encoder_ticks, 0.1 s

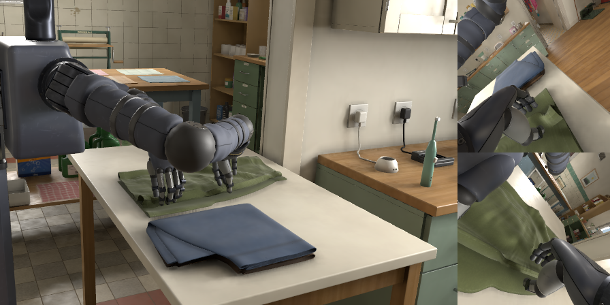R joints 61 69 -72 113 99 -47 -52, 472 -217 30, 21 4 -98, 14 99 7, 38, tips 15 21 125, 21 73 125, 4 73 125, -13 74 122, -28 75 109. L joints 68 -1 -91 108 58 -56 16, 275 -219 26, -1 -7 -100, 7 99 -7, 38, tips 15 -20 124, 21 -73 125, 4 -73 125, -13 -73 122, -28 -76 109. Torso joints 610. Base. Camera -237 -1319 502, 52 81 -28, 85 -53 5
2739,2833,1224,3335,3176,1509,1457,38,15,21,125,21,73,125,4,73,125,-13,74,122,-28,75,109,2825,2034,1013,3272,2713,1410,2234,38,15,-20,124,21,-73,125,4,-73,125,-13,-73,122,-28,-76,109,610,0,0,2048

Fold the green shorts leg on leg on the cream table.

2732,2831,1221,3332,3173,1516,1453,38,15,21,125,21,73,125,4,74,125,-13,74,122,-28,76,109,2821,2035,1010,3270,2708,1413,2233,38,15,-20,124,21,-74,125,4,-73,125,-13,-74,122,-27,-76,109,610,0,0,2048
